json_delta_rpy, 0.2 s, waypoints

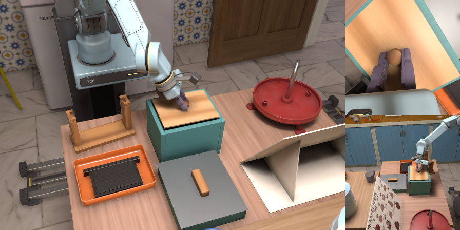R 656 189 175, 24 49 -84, 91 -42 1, 23. Base. Camera 1419 -116 878, -70 25 -67, 31 95 2

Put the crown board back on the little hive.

{"arm": {"position": {"x": -1.2, "y": 0.7, "z": -3.6}, "rotation": {"roll": -1.4, "pitch": -0.1, "yaw": 0.5}, "grip": 0.19}}
